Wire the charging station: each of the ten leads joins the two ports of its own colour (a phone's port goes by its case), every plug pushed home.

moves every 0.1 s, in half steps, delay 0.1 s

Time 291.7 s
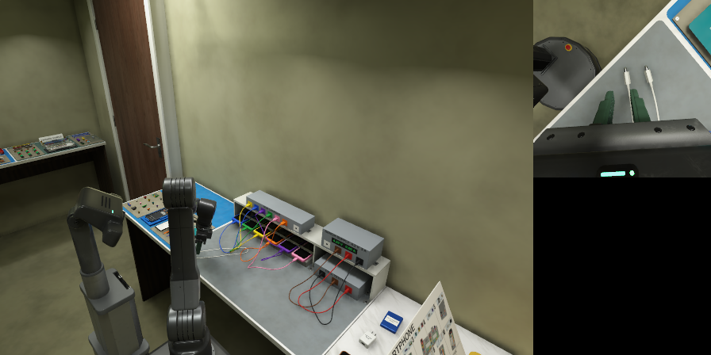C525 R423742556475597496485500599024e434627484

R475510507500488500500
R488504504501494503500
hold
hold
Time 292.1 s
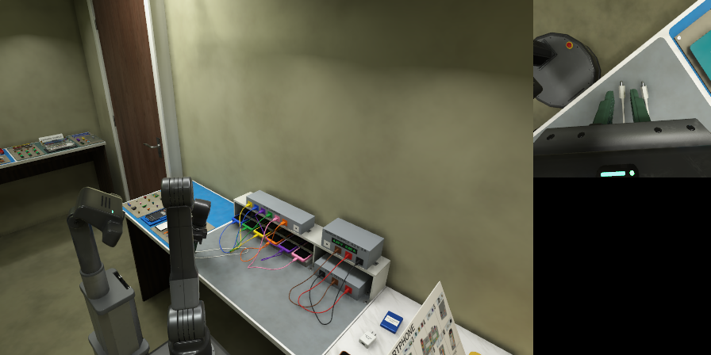C525 R418744557474596494478500597024e431629488

hold
R501498498
R503498497
hold
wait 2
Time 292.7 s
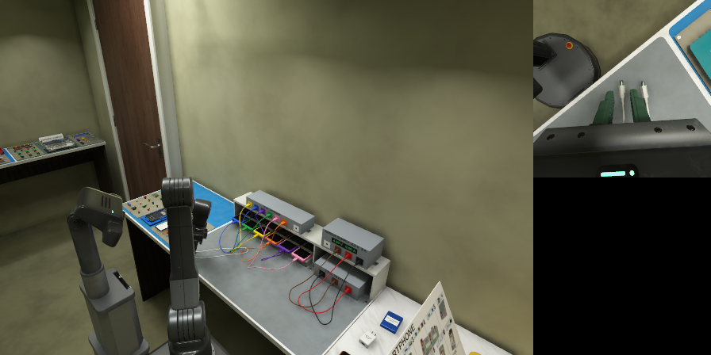C525 R418744557474596494478500597024e431629488

R503512499501500498500
R503526499501502498500
R503534499
R503534497500502500500
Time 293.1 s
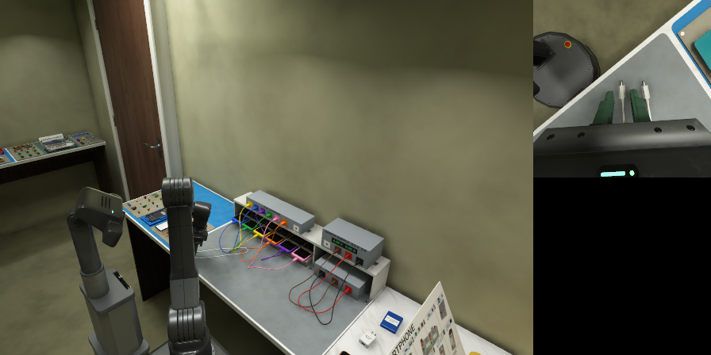C525 R419748557475597495479500598024e431630490

R502528496
R501518498
R500508500
R501502498
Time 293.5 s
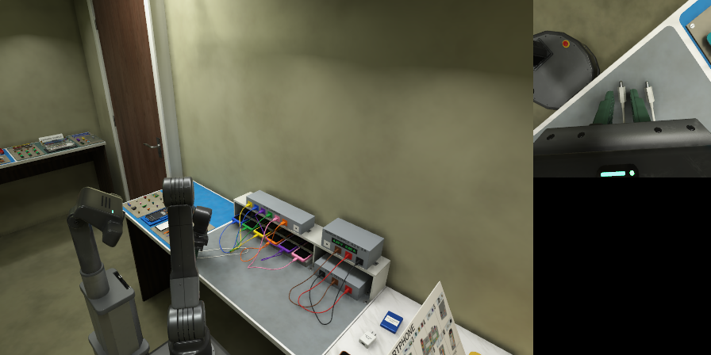C525 R419753557475597495479500598024e430631494

hold
R501498498500500500476
hold
hold
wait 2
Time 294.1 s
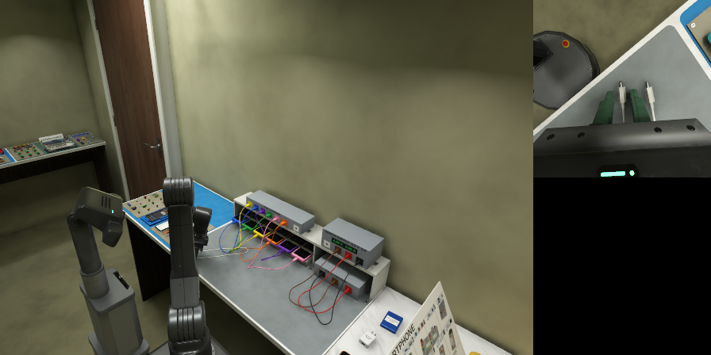C525 R419754557475597495479500598024e430632494

hold
hold
hold
R501480498
R507458499500504500500
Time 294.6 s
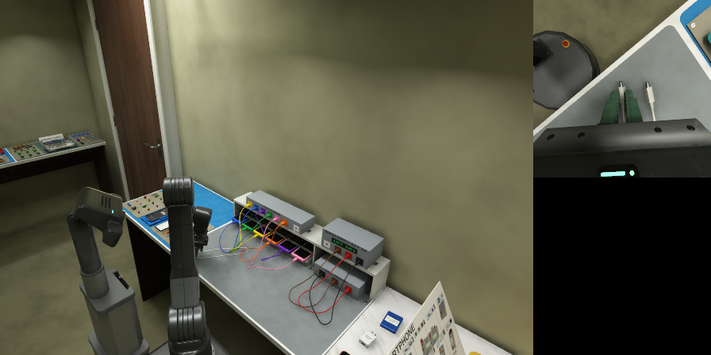C525 R419753557475597494479500598010e430632494

R534446497500520500500
R560444490500536500500
R573450470500548500500
R575460449500554500500
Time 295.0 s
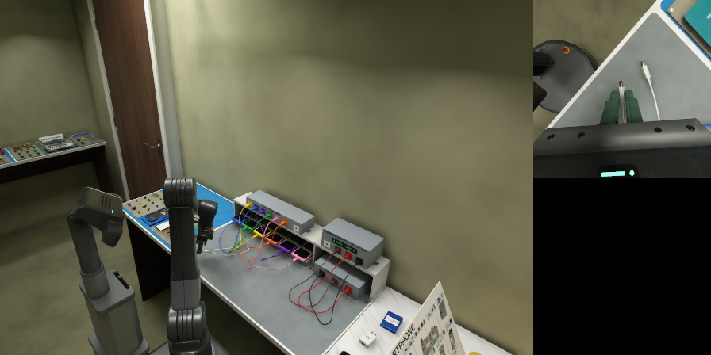C525 R428742556474597500499500600010e434628485

R577468434500556500500
R575468429500558500500
R574468427500558500500
R573470428500558500500
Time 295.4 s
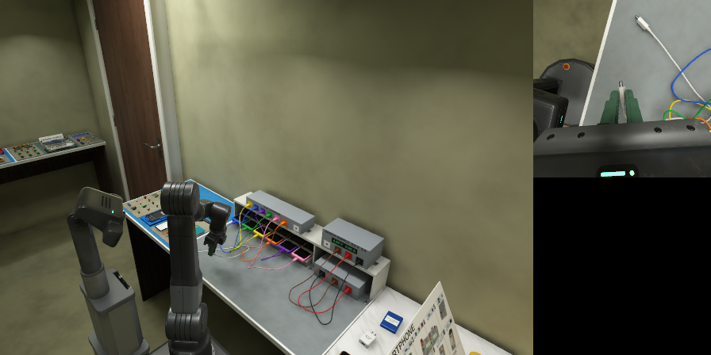C525 R445734542476596511542500591010e439622466

R575470434500558500500
R576468443500558500500
R579468461500558500500
R581470482498558499500
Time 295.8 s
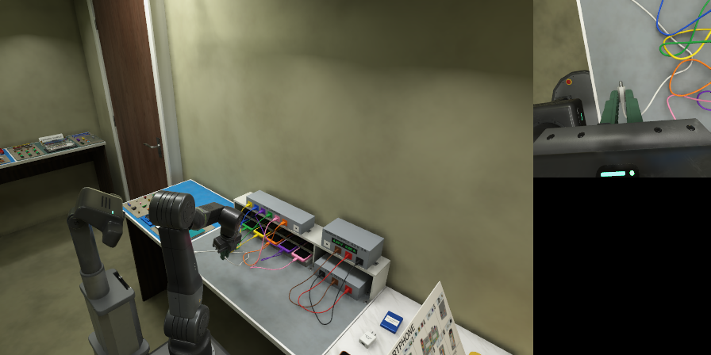C525 R461727528482596522577500564010e438620447

R586472507498558499500
R589472526500558500500
R591470537501558498500
R592470545501558498500
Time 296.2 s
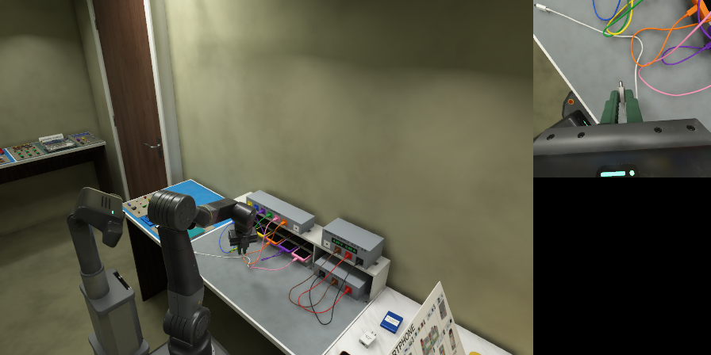C525 R480721530493596527597501524010e438620446

R591470546503558499500
R591472546503558499500
R591470546501558498500
R591470546501558498500
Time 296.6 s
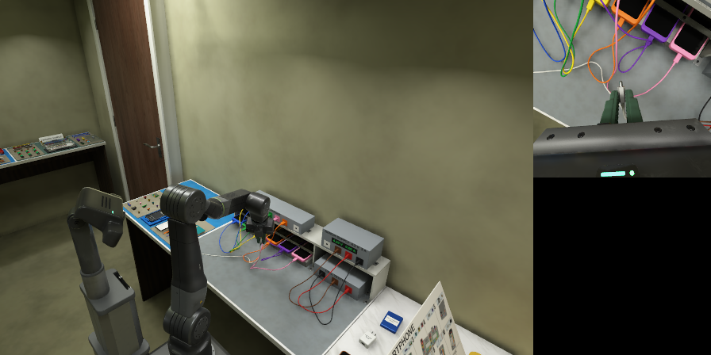C525 R501714541506596528598500479010e444621457

R588472543501556498500
R583478541501554498500
R572500536501546498500
R562520534503536499500
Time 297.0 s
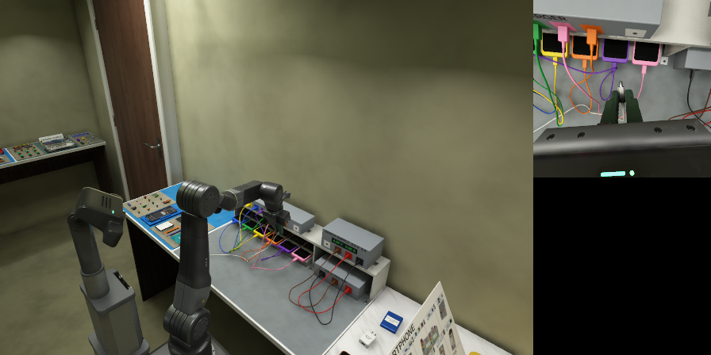C525 R520709550517596523581500441010e451623469

R549524533503522499500
R539520531500508500500
R527514524
R517508518
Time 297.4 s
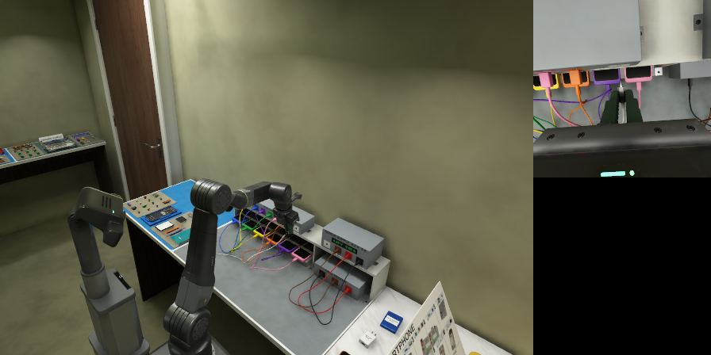C525 R530715558520596520572500430010e459628480

R507502509
hold
hold
hold
